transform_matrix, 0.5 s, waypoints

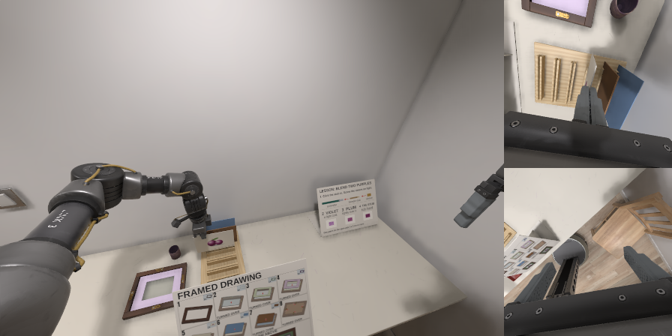R 453 -381 563, 0 0 -100, 0 -100 0, 110. L 540 344 175, 4 2 -100, 89 45 4, 0. Base. Head 14 32. Camera 138 20 820, 82 21 -53, 25 -97 0
right matrix: 1.000 0.000 -0.002 0.453 0.000 -1.000 0.002 -0.381 -0.002 -0.002 -1.000 0.563; gripper: 0.110
left matrix: -0.454 0.890 0.040 0.540 0.891 0.454 0.016 0.344 -0.004 0.043 -0.999 0.175; gripper: 0.000
base: 0.000 0.000 0.000
head: 0.249 0.560

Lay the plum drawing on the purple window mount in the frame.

right matrix: 1.000 -0.001 0.000 0.452 -0.001 -1.000 0.001 -0.379 0.000 -0.001 -1.000 0.564
left matrix: -0.299 0.864 0.405 0.384 0.954 0.279 0.109 0.474 -0.019 0.419 -0.908 0.157
